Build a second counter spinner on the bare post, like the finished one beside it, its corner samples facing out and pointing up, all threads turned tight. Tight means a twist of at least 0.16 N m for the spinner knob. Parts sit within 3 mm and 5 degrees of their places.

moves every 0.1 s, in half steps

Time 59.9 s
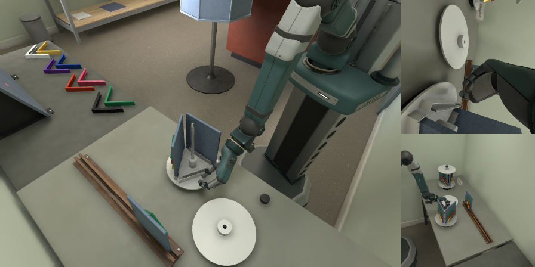C549 R507661337430571505491499400012t515533624i521560625m504561625e564535381

R496544514504498506500
R494530519
R496520515502502501500
R498516506
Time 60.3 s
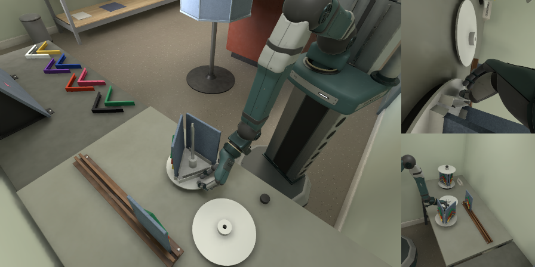C549 R506667340428569507491500400012t515533624i521560625m504561625e560542380

hold
R504504502
R512504507i501502501
R522504514
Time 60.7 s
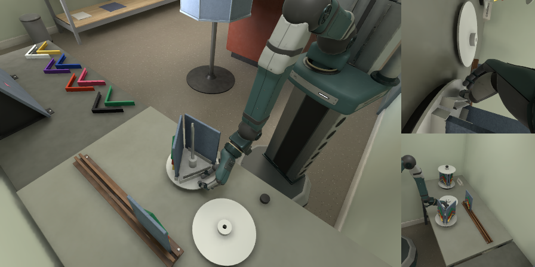C549 R507667341428569506491500400012t515533624i520560625m504561625e560542380

R537504525501500498500
R547504538i501501500
R548504551
R542504559503504499500i502500500
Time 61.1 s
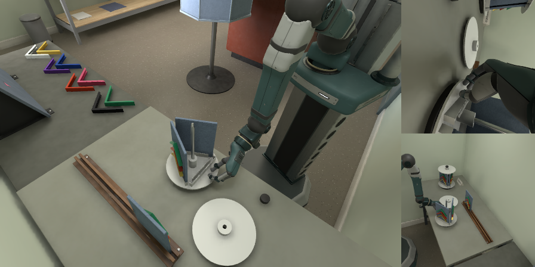C549 R517667350428569506491499400013t515533624i521562626m504561625e561540380

R531506565501506498500i501499500
R519506571501510498500
R507506575503512499500i501498500
R494506574503514499500
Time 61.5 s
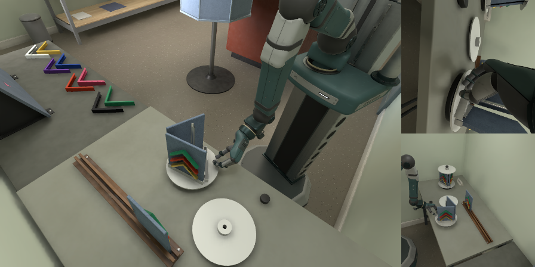C549 R521667364429569511484499401013t515533624i521561625m504561625e558540384

R483506569501516498500
R478506562501516498500
R478506547503512499500
R481506533503508499500i500501500
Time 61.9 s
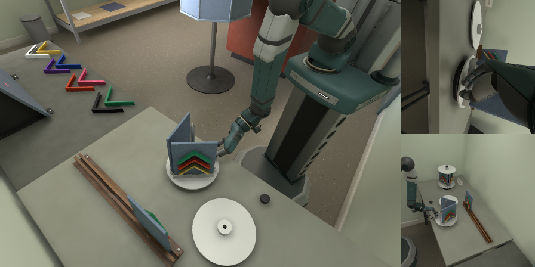C549 R517667375430569518474499403012t515533624i522560625m504561625e554540391

R489504519
R496502509
R499494506
R501486507
